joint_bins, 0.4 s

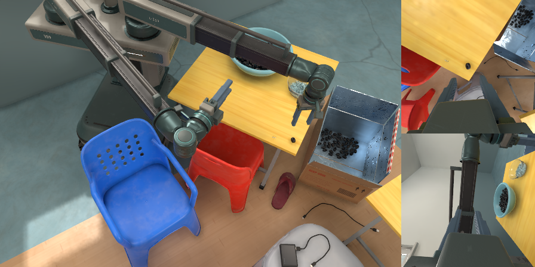R joints -51 216 237 89 -111 0, 358 568 918, -95 30 -1, 1 0 -100, 26. L joints 74 132 168 0 -90 127, 247 844 683, 0 0 -100, -35 94 0, 46. Torso joints 433. Camera 1040 642 1693, -54 -12 -84, -25 97 2

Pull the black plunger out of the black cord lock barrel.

128 128 128 128 128 128 82 128 128 128 128 128 128 147 96
